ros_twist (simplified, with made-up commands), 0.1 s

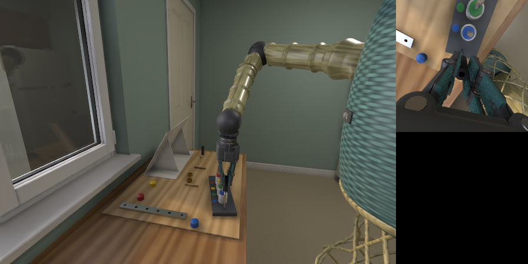R 510 -132 171, 0 0 -100, -91 -41 0, 15. Base. Camera 332 539 563, 39 -88 -28, -91 -41 1

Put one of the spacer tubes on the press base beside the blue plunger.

twist: {linear: {x: 0.001, y: -0.002, z: -0.027}, angular: {x: 0.00, y: 0.00, z: 0.00}}
gripper: {position: 0.000}
cmd_vel: {linear: {x: 0.000, y: 0.000}, angular: {z: 0.00}}
